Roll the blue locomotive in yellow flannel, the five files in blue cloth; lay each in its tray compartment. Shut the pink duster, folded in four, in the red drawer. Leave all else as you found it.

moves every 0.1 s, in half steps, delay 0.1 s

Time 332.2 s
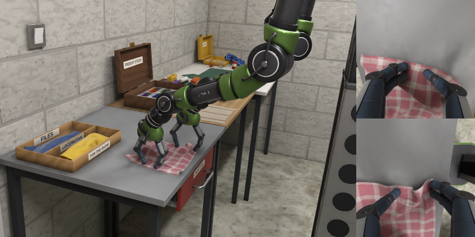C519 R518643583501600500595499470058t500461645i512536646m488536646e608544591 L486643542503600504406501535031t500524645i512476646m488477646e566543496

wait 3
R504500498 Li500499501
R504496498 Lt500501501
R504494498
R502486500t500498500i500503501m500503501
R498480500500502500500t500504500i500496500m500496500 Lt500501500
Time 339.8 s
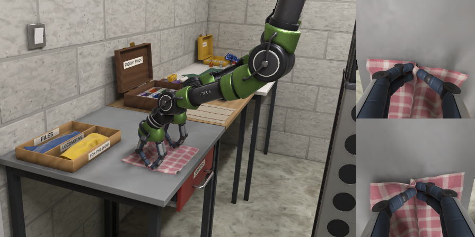C519 R505643586500600500592500461000t500491642i512509644m488508644e593541589 L486643540501600499406501535006t500511643i512488645m488489645e566543497

Rt500499503i500501503m500500503 Lt500492497i500508498m500507498
Lt500491496i500509497
Ri500499502m500499502 Lm500505498
R506506500t500502501i500497501m500497501 Lt500492497
R506506500t500503501i500497501m500496501 Li500510497m500503499
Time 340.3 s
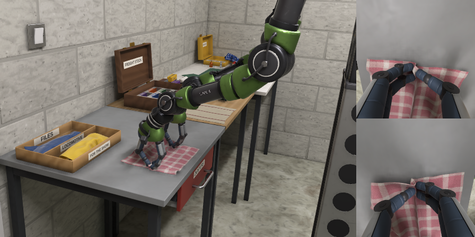C519 R504643586500600499592500461000t500491645i512508646m488508646e593541589 L486643540501600499406501535001t500509642i512488645m488494643e566543497

R506504500t500504501i500496501
Rt500499500i500495500m500495500 L502504498
Ri500494499m500493499 Lt500492497
R504506500t500503499i500498499m500497499 Lm500503499
Rt500510497i500495498m500495497 L502502498
R504504502t500515494i500491496m500491495 L502504498
